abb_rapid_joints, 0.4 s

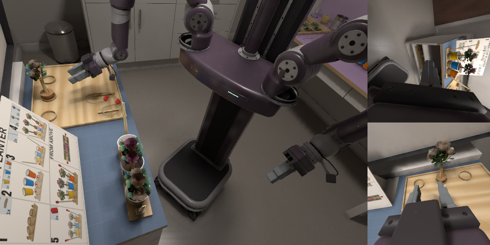R joints 52 31 69 74 -25 -57 4, 416 -515 155, 78 -42 -46, -48 -88 -1, 46. L joints 78 34 34 127 91 44 49, 246 326 180, 64 -31 -70, 45 -59 67, 0. Torso joints 766. Base. Camera 729 242 762, -58 -34 -75, -64 76 15
T_ROB_R: MoveAbsJ [52.1,30.9,69.2,73.9,-25.1,-57.3,3.5], vmax, fine, tool0;
T_ROB_R: g_MoveTo 45.8;
T_ROB_L: MoveAbsJ [78.3,34.4,33.5,127.5,91.4,43.5,48.7], vmax, fine, tool0;
T_ROB_L: g_MoveTo 0.0;
Set_torso [766.0];
Set_base [0.0,0.0,0.0];

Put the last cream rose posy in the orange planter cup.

T_ROB_R: MoveAbsJ [56.1,50.6,58.1,56.7,-32.7,-49.4,9.0], vmax, fine, tool0;
